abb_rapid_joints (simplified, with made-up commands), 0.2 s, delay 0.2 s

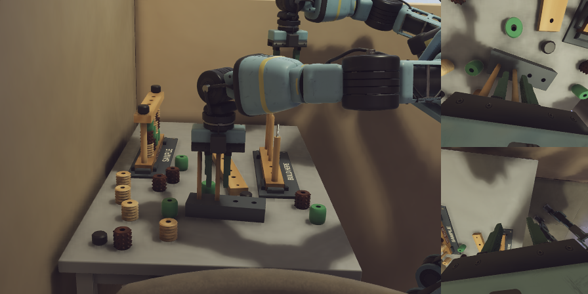R joints 138 3 -100 55 -70 93 -89, 606 -20 221, 0 1 -100, -65 -76 -1, 50. L joints -34 104 54 85 97 -81 -53, 477 566 76, -1 0 -100, -85 -52 0, 25. Torso joints 368. Base. Camera -85 1475 504, 50 -81 -31, -85 -53 3
T_ROB_R: MoveAbsJ [138.3,3.1,-99.8,54.8,-69.9,93.3,-89.0], v10, fine, tool0;
T_ROB_R: g_MoveTo 50.4;
T_ROB_L: MoveAbsJ [-33.6,104.2,54.2,84.6,97.3,-81.0,-52.5], v10, fine, tool0;
T_ROB_L: g_MoveTo 24.9;
Set_torso [368.2];
Set_base [0.0,0.0,0.0];

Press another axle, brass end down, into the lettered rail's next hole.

T_ROB_L: MoveAbsJ [-33.8,104.1,53.9,84.7,97.3,-80.5,-52.5], v10, fine, tool0;
T_ROB_L: g_MoveTo 0.0;
Set_base [0.1,-0.2,0.0];
